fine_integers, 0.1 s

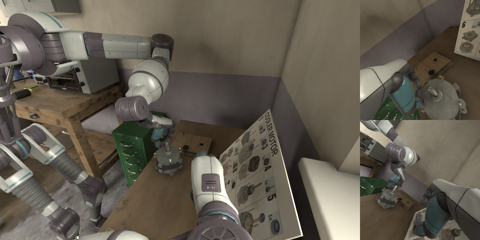R 771 -64 168, -9 56 -82, -14 81 57, 19, tips 24 31 133, 25 86 135, 8 54 93. L 563 167 77, 1 0 -100, -27 -96 0, 0, tips 24 -45 133, 27 -71 135, 9 -55 89. Base. Camera 811 -359 535, -27 82 -51, 96 28 -4
77094,-6377,16831,2491,-29438,-9175,1906,2442,3073,13339,2544,8615,13508,841,5424,9253,56332,16672,7705,-31089,4359,-83,0,2413,-4498,13277,2738,-7052,13510,894,-5478,8868,0,0,0

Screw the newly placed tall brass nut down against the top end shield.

77106,-6357,16879,2494,-29446,-9173,1910,2438,3005,13341,2542,8620,13503,841,5479,9269,56404,16879,7605,-29372,11117,-89,0,2413,-4898,13177,2800,-6689,13364,894,-5478,8468,8,-15,2
